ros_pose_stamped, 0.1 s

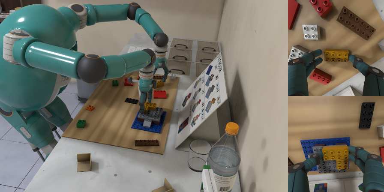R 524 -38 59, 0 1 -100, 1 100 1, 59, tips 0 -39 145, 12 37 146, -12 37 146. L 528 245 36, 0 0 -100, 69 73 0, 68, tips 0 43 146, 12 -43 147, -12 -43 146. Base. Camera 738 -1040 739, -18 83 -52, 97 24 4
right_pose: {position: {x: 0.5243, y: -0.0385, z: 0.0591}, orientation: {x: 0.004, y: 1.000, z: 0.004, w: 0.002}}
right_gripper: {position: 0.0586}
right_thumb: {thumb_x: 0.0000, thumb_y: -0.0389, thumb_z: 0.1447}
right_index: {index_x: 0.0115, index_y: 0.0367, index_z: 0.1462}
right_middle: {middle_x: -0.0115, middle_y: 0.0369, middle_z: 0.1463}
left_pose: {position: {x: 0.5283, y: 0.2450, z: 0.0362}, orientation: {x: -0.370, y: -0.929, z: 0.000, w: 0.002}}
left_gripper: {position: 0.0683}
left_thumb: {thumb_x: 0.0000, thumb_y: 0.0426, thumb_z: 0.1457}
left_index: {index_x: 0.0115, index_y: -0.0429, index_z: 0.1470}
left_middle: {middle_x: -0.0115, middle_y: -0.0426, middle_z: 0.1464}
base: {forward: 0.0000, left: 0.0000, turn_left: 0.000}

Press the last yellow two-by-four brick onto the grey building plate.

right_pose: {position: {x: 0.5243, y: -0.0385, z: 0.0611}, orientation: {x: 0.004, y: 1.000, z: 0.004, w: 0.002}}
right_gripper: {position: 0.0617}
right_thumb: {thumb_x: 0.0000, thumb_y: -0.0409, thumb_z: 0.1447}
right_index: {index_x: 0.0115, index_y: 0.0397, index_z: 0.1462}
right_middle: {middle_x: -0.0115, middle_y: 0.0399, middle_z: 0.1463}
left_pose: {position: {x: 0.5283, y: 0.2449, z: 0.0281}, orientation: {x: -0.366, y: -0.931, z: 0.002, w: -0.001}}
left_gripper: {position: 0.0454}
left_thumb: {thumb_x: 0.0000, thumb_y: 0.0336, thumb_z: 0.1457}
left_index: {index_x: 0.0115, index_y: -0.0318, index_z: 0.1470}
left_middle: {middle_x: -0.0115, middle_y: -0.0316, middle_z: 0.1464}
base: {forward: 0.0001, left: 0.0001, turn_left: 0.000}
